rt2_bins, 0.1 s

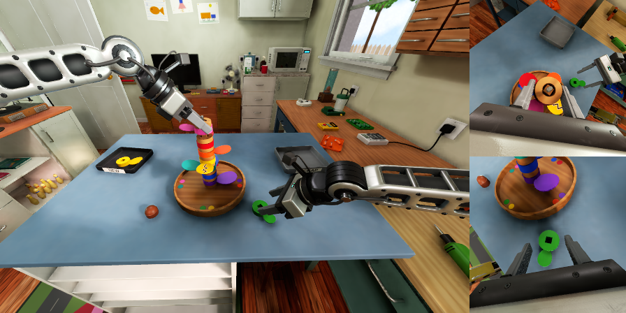R 427 -45 57, 29 58 -77, 90 -44 0, 65. L 512 154 246, 36 -53 -77, -82 -57 1, 49. Base. Head 8 36. Camera 127 12 429, 80 11 -59, 14 -99 0

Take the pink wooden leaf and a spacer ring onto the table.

0 129 133 138 128 128 123 104 128 128 142 128 128 128 160 128 128 128 128 128
